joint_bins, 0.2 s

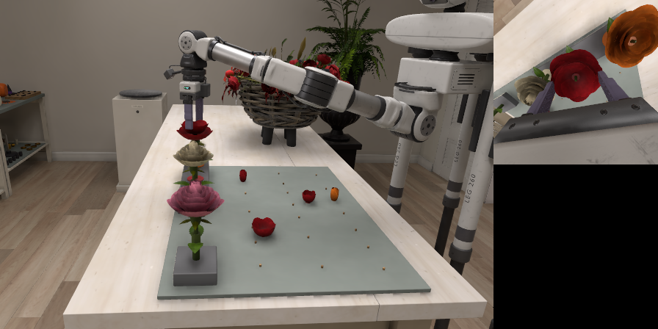R joints -11 107 85 54 -101 -104 -17, 853 -194 1123, 0 0 -100, -48 -88 0, 81. Torso joints 668. Base. Camera 1036 895 1381, -29 -90 -33, -96 29 4

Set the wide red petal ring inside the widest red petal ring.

127 126 128 131 129 130 127 188 128 128 128 128
